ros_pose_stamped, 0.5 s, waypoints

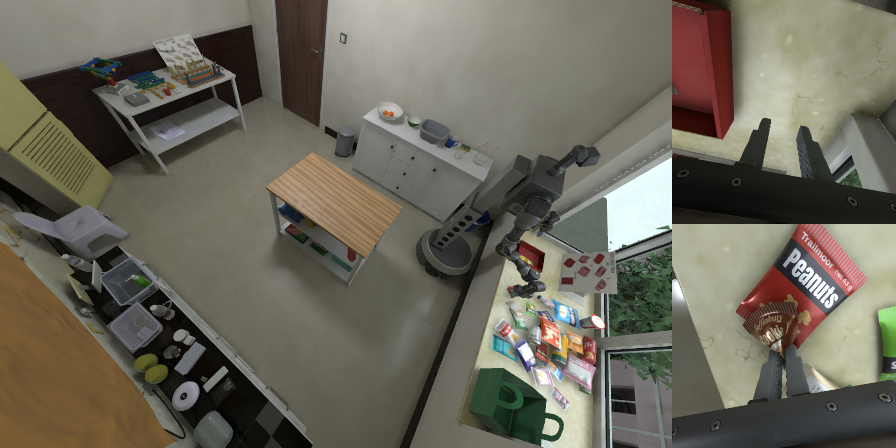R 437 -417 643, 0 0 -100, 99 12 0, 7. L 463 236 737, 30 -2 -95, -1 100 -3, 32. Base. Camera -522 -1715 2180, -24 50 -83, 80 59 12
right_pose: {position: {x: 0.4375, y: -0.4169, z: 0.6427}, orientation: {x: 0.662, y: 0.749, z: 0.001, w: 0.000}}
right_gripper: {position: 0.0069}
left_pose: {position: {x: 0.4626, y: 0.2358, z: 0.7374}, orientation: {x: -0.006, y: 0.988, z: -0.013, w: 0.154}}
left_gripper: {position: 0.0320}
base: {forward: 0.0000, left: 0.0000, turn_left: 0.000}

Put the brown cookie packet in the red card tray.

right_pose: {position: {x: 0.4377, y: -0.4168, z: 0.6501}, orientation: {x: 0.662, y: 0.749, z: 0.001, w: 0.001}}
right_gripper: {position: 0.0038}
base: {forward: 0.0001, left: 0.0000, turn_left: 0.000}
